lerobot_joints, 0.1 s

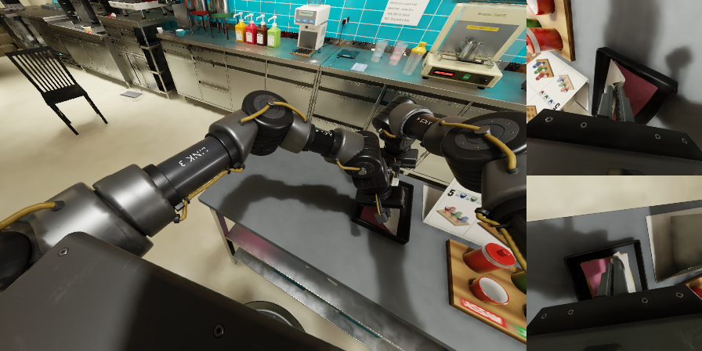R joints 95 0 -137 39 -70 14 -38, 721 -275 80, 19 -39 -90, -19 -91 36, 2. L joints 91 -14 -110 69 -37 1 -10, 535 -237 79, 15 -56 -81, 17 82 -54, 8. Torso joints 780. Base. Head 20 49. Camera 124 27 593, 62 23 -75, 34 -94 0
{"right_j1.pos": 95.3, "right_j2.pos": -0.4, "right_j3.pos": -136.8, "right_j4.pos": 39.1, "right_j5.pos": -70.2, "right_j6.pos": 14.1, "right_j7.pos": -38.0, "right_grip.pos": 2, "left_j1.pos": 90.7, "left_j2.pos": -14.1, "left_j3.pos": -109.6, "left_j4.pos": 69.0, "left_j5.pos": -36.5, "left_j6.pos": 1.1, "left_j7.pos": -10.3, "left_grip.pos": 7, "t1.pos": 780.0, "forward.pos": 0.0, "left.pos": 0.0, "turn_left.pos": 0.0, "pan.pos": 20.0, "tilt.pos": 48.8}

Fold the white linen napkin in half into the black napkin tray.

{"right_j1.pos": 95.1, "right_j2.pos": 0.7, "right_j3.pos": -134.9, "right_j4.pos": 40.5, "right_j5.pos": -68.7, "right_j6.pos": 13.1, "right_j7.pos": -36.7, "right_grip.pos": 1, "left_j1.pos": 90.8, "left_j2.pos": -14.6, "left_j3.pos": -110.5, "left_j4.pos": 68.4, "left_j5.pos": -37.9, "left_j6.pos": 1.4, "left_j7.pos": -10.5, "left_grip.pos": 5, "t1.pos": 780.0, "forward.pos": 0.0, "left.pos": 0.0, "turn_left.pos": 0.0, "pan.pos": 20.0, "tilt.pos": 48.8}
